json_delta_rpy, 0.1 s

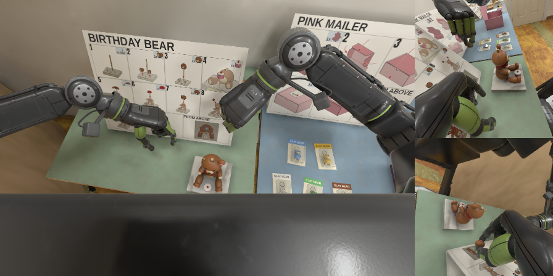R 322 -68 156, 14 14 -98, -68 74 1, 2, tips 15 35 124, 16 58 125, 7 45 63, -10 43 56, -22 42 51. L 292 127 99, -32 -15 -94, -24 97 -7, 28, tips 15 -17 124, 15 -77 125, 6 -44 75, -10 -40 66, -21 -39 60. Base. Head 0 66. Camera 82 0 613, 41 0 -91, 0 -100 0

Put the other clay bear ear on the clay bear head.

{"right": {"position": {"x": -14.9, "y": 20.1, "z": 1.5}, "rotation": {"roll": -3.2, "pitch": 0.8, "yaw": 4.9}, "grip": 0.00, "thumb": {"thumb_x": -0.1, "thumb_y": -1.4, "thumb_z": 0.7}, "index": {"index_x": -0.5, "index_y": 1.5, "index_z": 1.0}}, "left": {"grip": 0.29}}
